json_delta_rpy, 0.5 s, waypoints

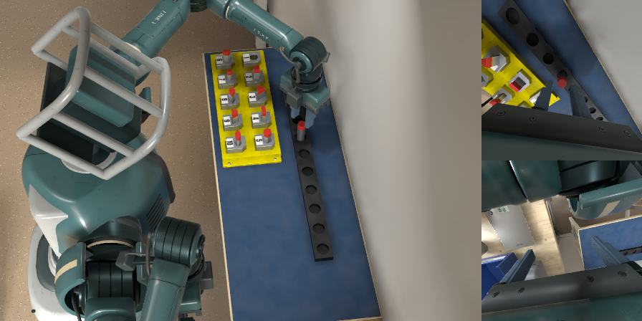R 180 -281 304, 0 0 -100, 0 100 0, 110. L 471 274 70, 0 0 -100, 63 -78 0, 33. Base. Camera 218 -812 1429, 6 58 -81, 99 -11 -1

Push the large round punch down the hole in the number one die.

{"left": {"position": {"x": 0.0, "y": -0.1, "z": -31.6}}, "base": {"forward": 0.0, "left": 0.1, "turn_left": 0.0}}
